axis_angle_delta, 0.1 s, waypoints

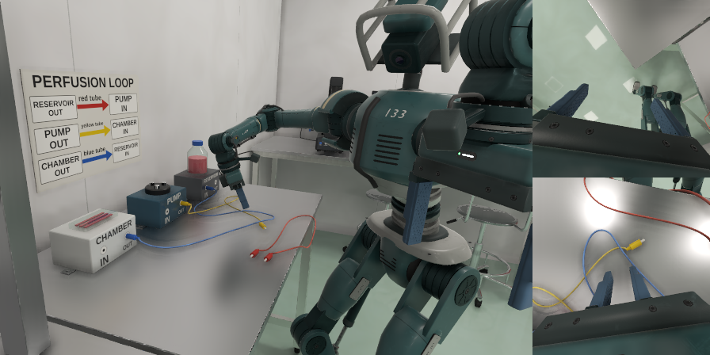R 330 -320 73, -37 8 -93, 22 98 0, 30. L 380 447 294, 0 0 -100, 0 -100 0, 110. Base. Camera 684 646 454, -39 -88 -27, -92 39 5

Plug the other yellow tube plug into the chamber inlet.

right position: -1.8 1.6 -0.4; rotation: 0.00 0.00 -1.00 25.6
left position: 0.0 0.0 0.0
base: 0.0 0.0 0.0
